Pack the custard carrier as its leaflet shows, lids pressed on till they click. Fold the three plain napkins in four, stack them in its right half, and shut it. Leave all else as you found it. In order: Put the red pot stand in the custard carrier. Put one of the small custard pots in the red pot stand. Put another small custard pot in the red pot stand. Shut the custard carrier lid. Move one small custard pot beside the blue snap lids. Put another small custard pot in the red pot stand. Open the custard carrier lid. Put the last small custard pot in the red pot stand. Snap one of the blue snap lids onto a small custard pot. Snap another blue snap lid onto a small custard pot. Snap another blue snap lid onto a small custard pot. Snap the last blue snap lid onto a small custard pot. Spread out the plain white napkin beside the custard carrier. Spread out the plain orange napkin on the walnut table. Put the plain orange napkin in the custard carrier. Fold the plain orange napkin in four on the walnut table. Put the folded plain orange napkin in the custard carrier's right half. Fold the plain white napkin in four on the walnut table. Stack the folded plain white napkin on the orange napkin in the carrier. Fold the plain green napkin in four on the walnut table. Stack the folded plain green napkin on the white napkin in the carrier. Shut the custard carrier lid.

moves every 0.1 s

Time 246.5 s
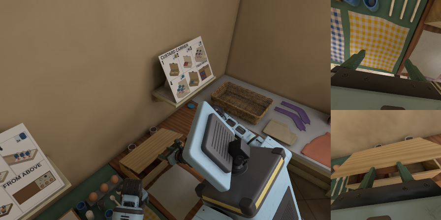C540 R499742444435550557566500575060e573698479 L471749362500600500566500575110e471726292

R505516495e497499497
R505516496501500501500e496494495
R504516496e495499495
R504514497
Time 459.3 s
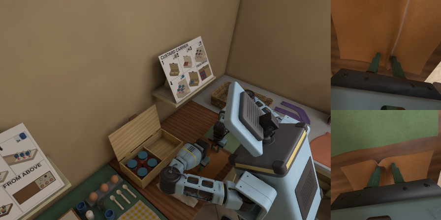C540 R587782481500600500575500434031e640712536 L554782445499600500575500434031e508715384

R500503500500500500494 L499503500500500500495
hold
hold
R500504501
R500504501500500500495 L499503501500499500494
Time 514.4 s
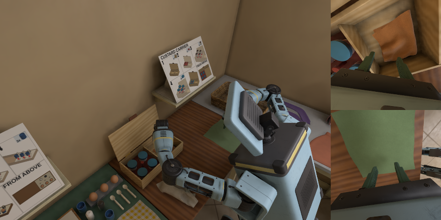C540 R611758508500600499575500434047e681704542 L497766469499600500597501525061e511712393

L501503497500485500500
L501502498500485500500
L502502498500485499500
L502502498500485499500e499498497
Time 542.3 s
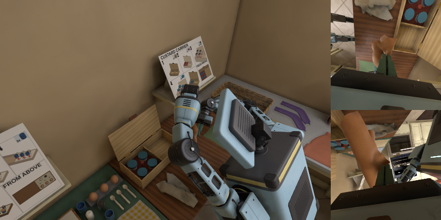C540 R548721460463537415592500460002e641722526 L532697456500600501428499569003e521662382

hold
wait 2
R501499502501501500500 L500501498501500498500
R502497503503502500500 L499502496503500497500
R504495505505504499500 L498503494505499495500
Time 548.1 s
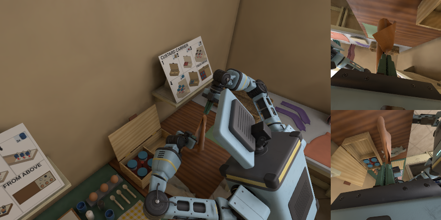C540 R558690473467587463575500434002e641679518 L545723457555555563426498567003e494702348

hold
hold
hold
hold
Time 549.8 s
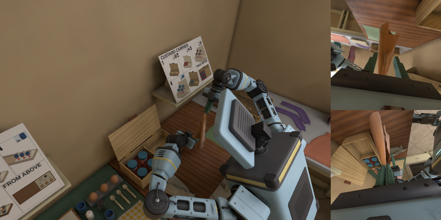C540 R559690473467586463575500434002e641679518 L544724457555557561427497568044e494702349

L492501490
L490501487500500500503
L489502486
L490502486
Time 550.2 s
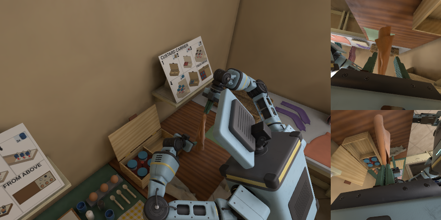C540 R559690473467586462575500434002e641679518 L541725452554557562426497568047e494704343

L490502486
L490501487500500500503
L492501490
L494501493
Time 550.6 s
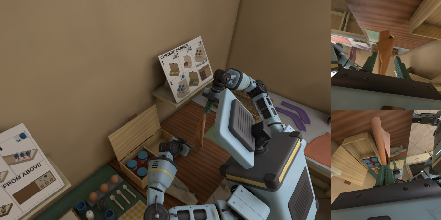C540 R559690473467586462575500434002e641679518 L536725446554557562426497568050e494706337

L497501496
hold
hold
hold
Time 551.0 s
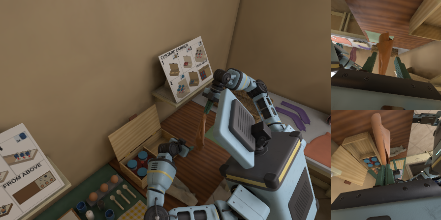C540 R559690473467586462575500434002e641679518 L535726445554557562426497568050e494707336

hold
hold
hold
hold
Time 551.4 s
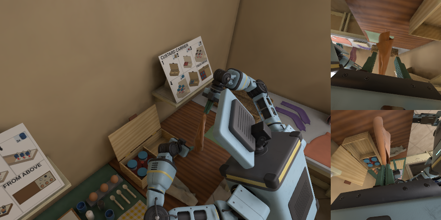C540 R559690473467586462575500434002e641679518 L535726445555557562426497568050e494707336

hold
hold
hold
hold
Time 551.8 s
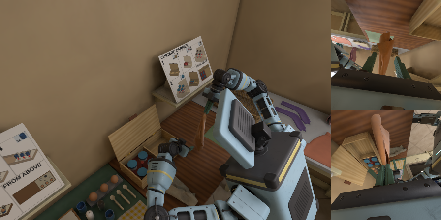C540 R559690473467586462575500434002e641679518 L535726445555557562426497568050e494707336

hold
hold
hold
hold
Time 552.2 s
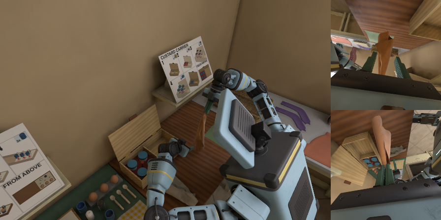C540 R559690473467586462575500434002e641679518 L535726445555557562426497568050e494707336

hold
hold
hold
hold
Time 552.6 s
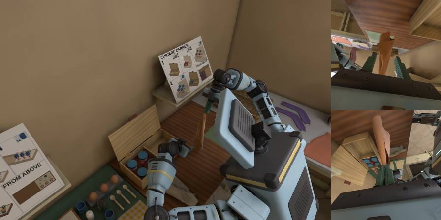C540 R559690473467586462575500434002e641679518 L535726445555557562426497568050e494707336

hold
hold
hold
hold
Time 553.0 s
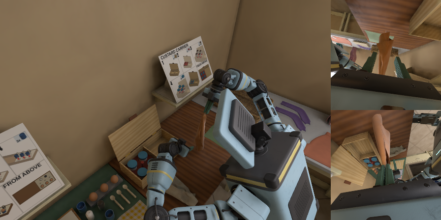C540 R559690473467586462575500434002e641679518 L535726445555557562426497568050e494707336

hold
hold
hold
hold
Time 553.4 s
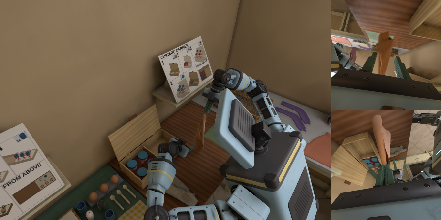C540 R559690473467586462575500434002e641679518 L535726445555557562426497568050e494707336

hold
hold
hold
hold
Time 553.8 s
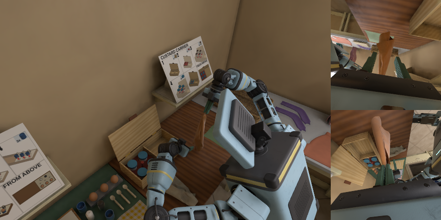C540 R559690473467586462575500434002e641679518 L535726445555557562426497568050e494707336

R500500500500501500500 L500500501
R500500500500502500500
R500500501500503500500 L500500501
R501500501500504500500 L500500502500499500500
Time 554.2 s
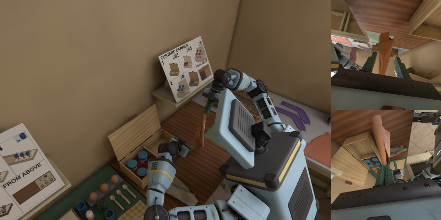C540 R559690473466587463573500432002e642679518 L535726445555557562426497568050e494707336

R501500501500505500500 L501501503500498500500
R500500501500506500500 L501501503501498500500
R500500501500507500500 L501501503501498499500
R501500502500508500500 L501501504500498499497
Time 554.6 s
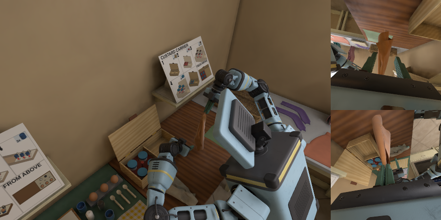C540 R559690474463587467567500426002e643678518 L536726447553556564424497565050e494707336

R501499502500509500500 L501501505500498500500
R501499502500510500500 L501500506501497500500
R501500502500511500500 L501500506501496499500
R501501503500513500500e503503502 L501501506501496499500e500495502
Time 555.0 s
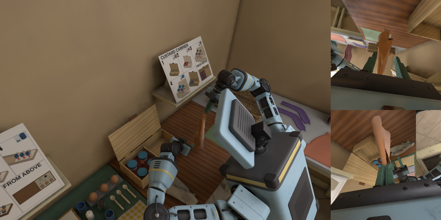C540 R559690475458587473555500416002e646677518 L536726449551555566422497562047e494706337

R501500503500514500500 L502502507501497499500
R501500504500515500500e502501501 L502502507501496499500
R502500503500515500500 L502502507501496499500
R501500503500515500500e502499500 L502501508501496499497
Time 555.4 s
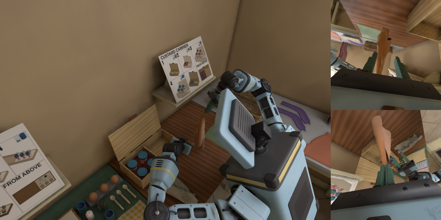C540 R560690476453587483535500406002e647678518 L537727452548553570418498557047e494705339

R501500503501515500500e498501500 L502501509501495499500
R501500504500515500500e496503501 L502502509501494500500
R501500504500515500500 L502502509501495500500
R502500503500515500500 L502502509501495499500
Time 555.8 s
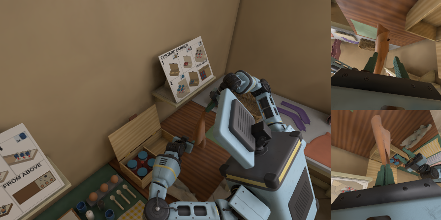C540 R560690478450587494512500401002e646678518 L538728456542552574414497551044e494702341

R502500503500515500500e498497498 L502502509501495499500
R501499503500515500500e494501499 L503501509501495499497e501489507
R501500504500515500500 L506502510501496498500e506469508
R501500504501515500500 L503502509501496499496e513451509
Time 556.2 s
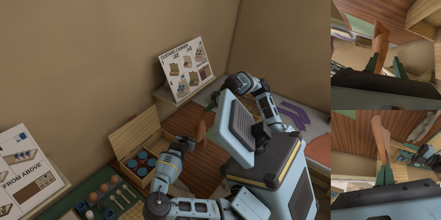C540 R561690479450587506489500401002e645676517 L540729461538550578411499545041e495695344

R502500503501515500500 L500500507501495500500e516451509
R502500502500515500500 L500501506500495499500e516460510
R501500503500514500500 L501502506500496499500e515467512
R501500504500513500500 L500502507501496500500e514472512
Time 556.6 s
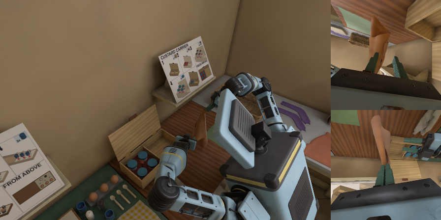C540 R562690480453587517467501406002e644673515 L540729464533549581408500538040e502677349

R501500503500512500500 L501501506501497500500
R501500502500511500500 L501501505500497499500
R501499501500509500500 L501500505500497499500
R501500502500508500500 L501500505501497500497
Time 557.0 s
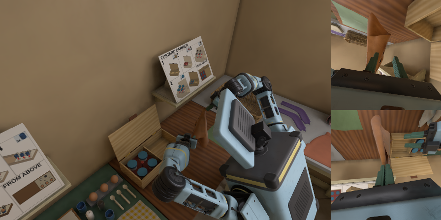C540 R562690481456587524452500412002e643670513 L540730466530548583406500534040e507669353

R501500502500508500500 L501501504501498500497
R501500501500507500500 L500501503500498500500
R500500501500505500500 L500501502
R501500501500504500500 L501500502500499500500e502498503
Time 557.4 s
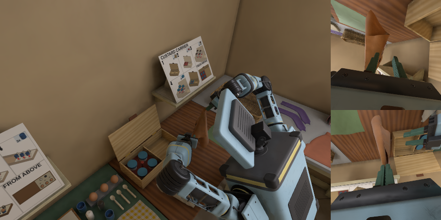C540 R562690482459587529443500418002e642669512 L540730467527547584405500531037e510664357

R501499501500503500500
L500500501
R500500500500501500500 L500500501
hold
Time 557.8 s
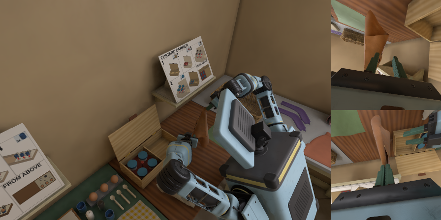C540 R563690482460587530441500420002e642668511 L540730468527547584405500531037e510664357

hold
hold
hold
L500501501502499499500
L501503504504499499500e498503504
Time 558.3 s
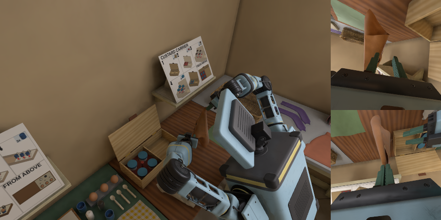C540 R563690482460587530440500420002e642668511 L541731468527545585405500530037e511664358

L503505507506500498500e493510507
L503506509508500497496e490516510
L504508512510499497500e486523512
L505510514512498497497e483531513
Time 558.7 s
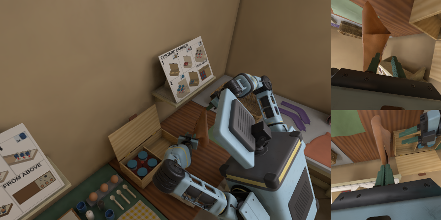C540 R563690482460587530441500420002e642668511 L542733472528535589404500529033e506671362

L504509514512499496500e483535512
L504508513510499496500e484537510
L504507513508499498500e488533510
L504507512506500499500e492527510
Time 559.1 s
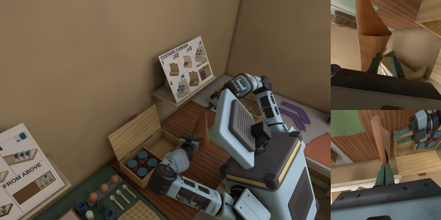C540 R563690482460587530440500420002e642668511 L544737478527520594404500528031e500686367

L504505512503500499500e497516511
L504504512501500499497e500507511
L503503510e502504511
L503503508e502502509
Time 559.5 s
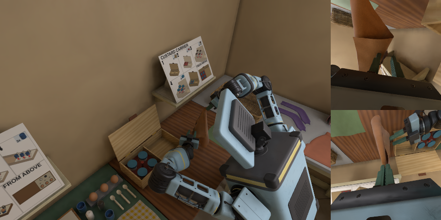C540 R563690482460587530440500420002e642668511 L546739484527517595404500528028e499691372

L501502506e502501507
L500501504e501501504
Le500500501
L501500500
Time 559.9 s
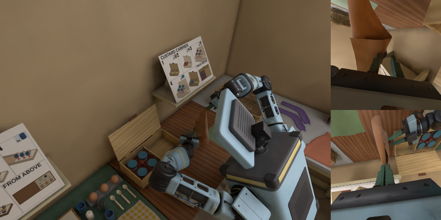C540 R563690482460587530441500420002e642668511 L546739485527517595404500528028e500691374

hold
hold
hold
hold
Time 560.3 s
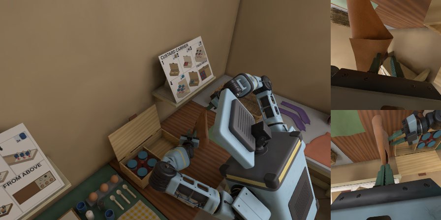C540 R563690482460587530441500420002e642668511 L546739485527517595404500528028e500691374

hold
hold
hold
hold
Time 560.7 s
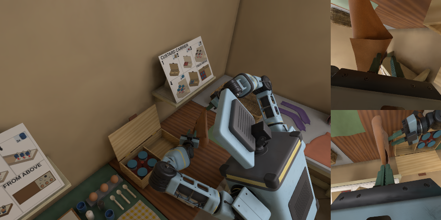C540 R563690482460587530440500420002e642668511 L546739485527517595404500528028e500691374

hold
hold
hold
hold
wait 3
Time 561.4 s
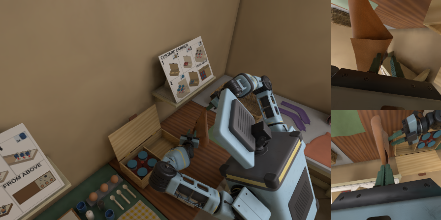C540 R563690482460587530440500420002e642668511 L546739485527517595404500528028e500691374

L499500502500500500493
L499500503500500500490
L499501504
L500501505500500500497
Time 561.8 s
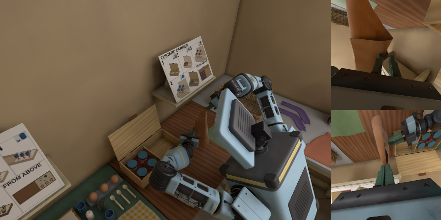C540 R563690482460587530440500420002e642668511 L546740487527517595404500528015e500692375

L501501505
L502501505
hold
L500500501
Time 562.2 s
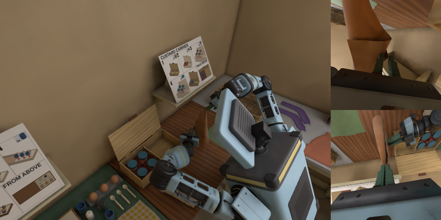C540 R563690482460587530440500420002e642668511 L546740488527517595404500528015e500692377

L499500500500500500485
hold
L500500500
hold
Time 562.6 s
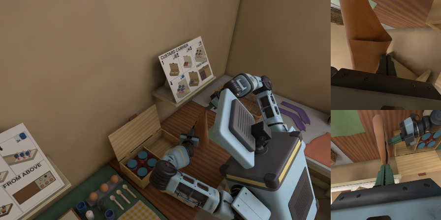C540 R563690482460587530441500420002e642668511 L546740488527517595404500528002e500692376

hold
hold
hold
hold
hold
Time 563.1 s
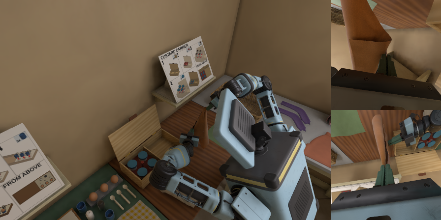C540 R563690482460587530440500420002e642668511 L546740488527517595404500528002e500692376

hold
hold
hold
R500500500500499500500 L499499499499500501500
R500500500500498500500 L498499497498500501500
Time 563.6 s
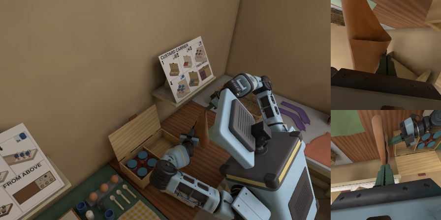C540 R563690482460587530441500419002e642668511 L546740488527518595404500528002e501692376

R500500500500496500500 L496498494497501502500
R500500500500493500500 L494496491496502503500
R500500500500491499500 L492495488494503503500
R500500500500490499500 L491494486492503504500
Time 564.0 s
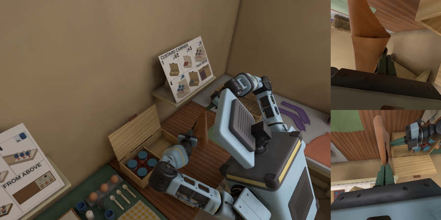C540 R563690482457587525451501413002e643670513 L543738484529526592405498531002e500688371

R500500500500489499500 L489493484492503505500
R501501500500488499500 L489493483491503505500
R501501500500487499500 L489492483491503504500
R500500500500487499500 L490490484491503504500
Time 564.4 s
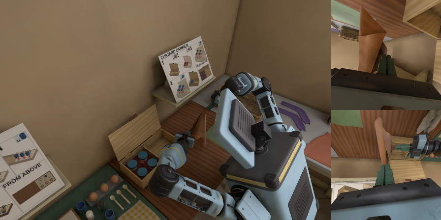C540 R563690482455588517468502405002e645673515 L538735476531540586407496536002e501680362

R500500501500487499500 L491490485491504505500
R500501501500487499500 L491490485491504505500
R500501501500488499500 L491489485492503505500
R500501500500488499500 L492489484491503505500e504491486
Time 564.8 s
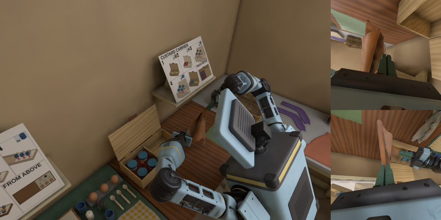C540 R563690483454588508487502401002e646677517 L534730469532553578409494541002e503675355

R501502500500487499500 L493489485491504505500e502496488
R501503501500487499500 L493489486491504505500e500499489
R500502501500488499500 L494489486491503505500e499501491
R500503500500488499500 L494489486491503505500e499501493
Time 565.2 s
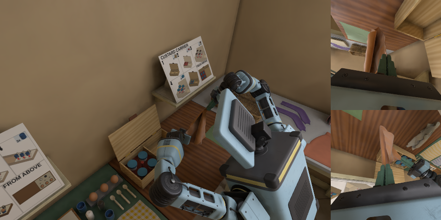C540 R563691483454589499506502400002e646680519 L531725463531566568412493547002e503674350

R500504500500487499500 L494489486491503505500e500500495
R500505501500487499500 L495489487491503505500e499502497
R501506501500487499500 L496489488492504505500e499502499
R501506500500488499500 L496490487491504504500e500500500
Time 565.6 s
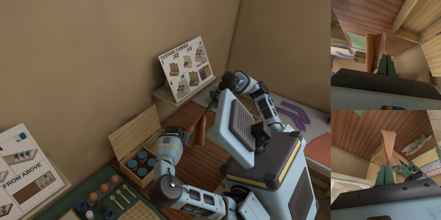C540 R563694483457590490526502403002e646684521 L529720457529576558415493552002e503675348

R500508500500488499500 L497491487491503504500e500500502
R500509500500487499500 L498491488491503505500e499501504
R500510501500487499500 L498492489491503505500e500500506
R501510501500488499500 L498492490491504505500e500501507
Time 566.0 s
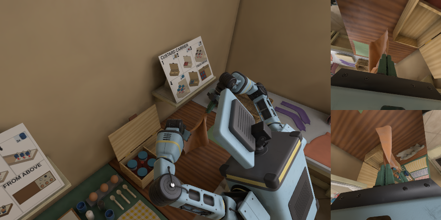C540 R563698483461590482544502410002e645687522 L528716451526585545418495557002e503675350

R501511500500488499500 L499492490491504505500e500501509
R500510500500487499500 L500492490491503505500e500500509
R500511501500487499500 L500491490491503505500e501499510
R501511500501487499500 L501491491491503505500e503496510
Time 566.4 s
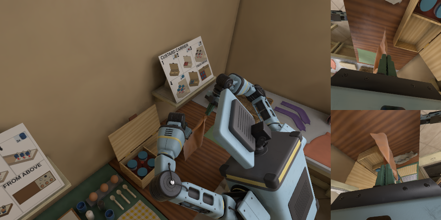C540 R563702484465591476559501419002e644692523 L528713447522592533421497561002e503675354

R501511500500488499500 L501491492492503504500e503496511
R500509500500489499500 L501491492493503504500e502498510
R500508501500491499500 L501493493493503504500e502498509
R500506500500493499500 L501495495495502503500
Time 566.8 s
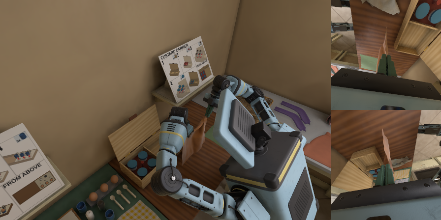C540 R564706484471591471571500430002e643695524 L528709444517596522424499565002e504674358

R501505500500495499500 L501497497496502502500
R500503500500497500500 L501498498
hold
R500500500 L500499500500500500500
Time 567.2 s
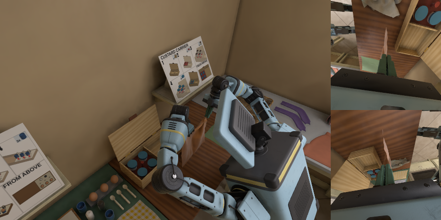C540 R564707484473591469575500434002e642696524 L528708443516597518425500566002e505673359

hold
L500500500
hold
hold
